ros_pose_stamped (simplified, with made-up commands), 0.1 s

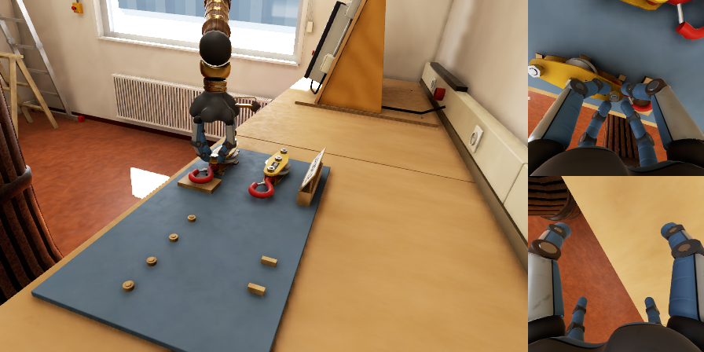R 353 -670 1252, 1 -1 -100, 17 -99 1, 195, tips 0 -110 179, 109 0 179, 0 109 179, -109 0 179. L 535 216 1032, 0 0 -100, 84 -54 0, 34, tips 0 27 179, 27 0 179, 0 -26 179, -27 0 179. Base. Camera 771 -603 1416, -9 88 -47, 99 15 8
right_pose: {position: {x: 0.3528, y: -0.6699, z: 1.2522}, orientation: {x: 0.996, y: 0.086, z: 0.004, w: 0.003}}
right_gripper: {position: 0.1954}
right_thumb: {thumb_x: 0.0000, thumb_y: -0.1096, thumb_z: 0.1789}
right_index: {index_x: 0.1094, index_y: 0.0000, index_z: 0.1790}
right_middle: {middle_x: 0.0000, middle_y: 0.1094, middle_z: 0.1790}
right_ring: {ring_x: -0.1094, ring_y: 0.0000, ring_z: 0.1790}
left_pose: {position: {x: 0.5349, y: 0.2156, z: 1.0321}, orientation: {x: 0.878, y: 0.479, z: 0.000, w: 0.001}}
left_gripper: {position: 0.0335}
left_thumb: {thumb_x: 0.0000, thumb_y: 0.0267, thumb_z: 0.1790}
left_index: {index_x: 0.0270, index_y: 0.0002, index_z: 0.1789}
left_middle: {middle_x: -0.0001, middle_y: -0.0264, middle_z: 0.1789}
left_ring: {ring_x: -0.0271, ring_y: -0.0003, ring_z: 0.1790}
base: {forward: 0.0000, left: 0.0000, turn_left: 0.000}

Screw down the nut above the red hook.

right_pose: {position: {x: 0.3527, y: -0.6699, z: 1.2522}, orientation: {x: 0.996, y: 0.086, z: 0.004, w: 0.004}}
left_pose: {position: {x: 0.5350, y: 0.2161, z: 1.0319}, orientation: {x: 0.759, y: 0.651, z: 0.002, w: 0.000}}
left_gripper: {position: 0.0339}
left_thumb: {thumb_x: 0.0000, thumb_y: 0.0266, thumb_z: 0.1790}
left_index: {index_x: 0.0271, index_y: 0.0003, index_z: 0.1789}
left_middle: {middle_x: -0.0005, middle_y: -0.0267, middle_z: 0.1790}
left_ring: {ring_x: -0.0272, ring_y: -0.0002, ring_z: 0.1789}
